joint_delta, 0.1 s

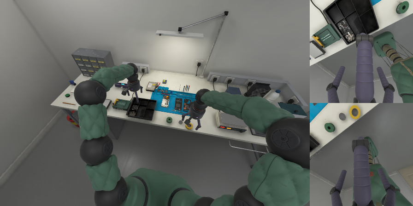R joints -11 13 17 103 -25 54 27, 474 -141 294, 0 0 -100, 0 -100 0, 102. L joints 4 35 1 79 -22 65 5, 610 278 299, 0 0 -100, 0 -100 0, 102. Torso joints 290. Camera 51 16 956, 62 13 -77, 20 -98 0

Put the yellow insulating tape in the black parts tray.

R500501500499500500500500 L500501499498501502499460
